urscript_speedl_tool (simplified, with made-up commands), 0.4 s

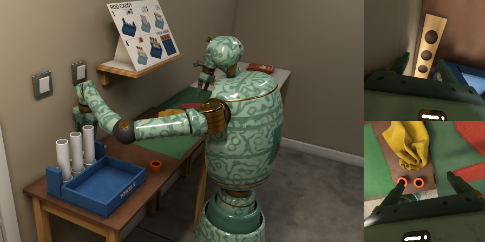R 154 630 1766, -18 98 8, 42 1 91, 110. L -375 696 1305, -10 99 5, 89 11 -44, 73. Base. Camera 805, 3 42 91, 100 -7 0

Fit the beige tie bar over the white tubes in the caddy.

right: speedl(in_tool([0.000, 0.000, 0.000, 0.00, 0.00, 0.00]), a=5)
right: rq_move(0)
left: speedl(in_tool([0.000, 0.004, 0.036, -0.02, 0.00, 0.00]), a=5)
left: rq_move(85)
set_base([0.000, 0.000, 0.000])
